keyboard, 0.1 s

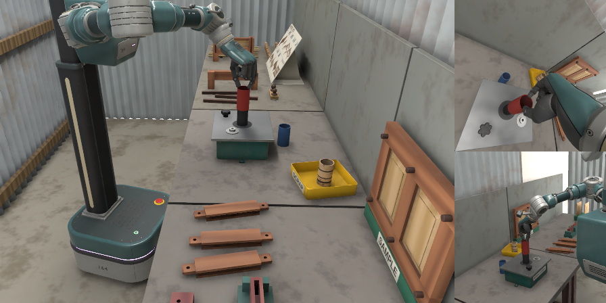R 57 404 1176, 1 100 0, 93 -1 -37, 11, tips 15 29 124, 15 67 125, 6 44 71, -10 40 63, -21 39 57. Base. Camera 634, 1 48 87, 100 -1 0

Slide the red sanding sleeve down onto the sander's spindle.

> a1 f1 x11 thumb 0 -3 2 index 0 3 2 little 0 -1 0
